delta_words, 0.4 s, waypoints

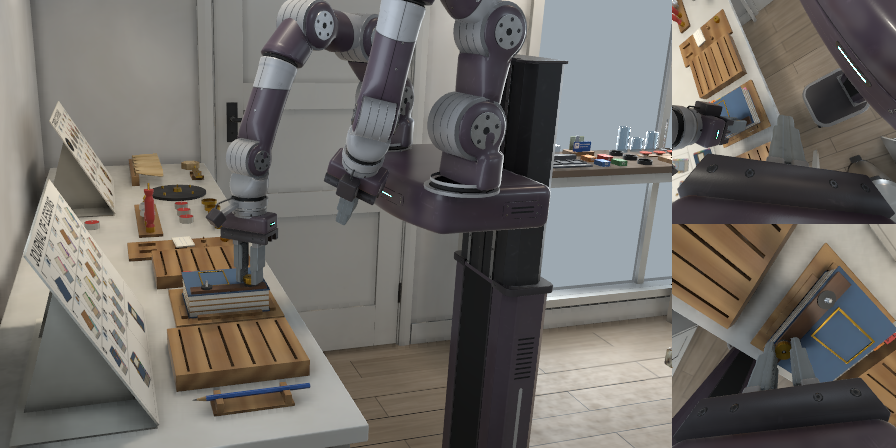R -148 483 1274, 0 100 0, -91 0 41, 22. L 25 354 1252, -19 85 49, 89 36 -28, 0. Base. Camera 1426, 1 28 96, 100 -3 0

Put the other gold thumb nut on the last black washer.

R right 0 tipaway 0 open 16 L right 0 tipaway 0 open 1 B500500500
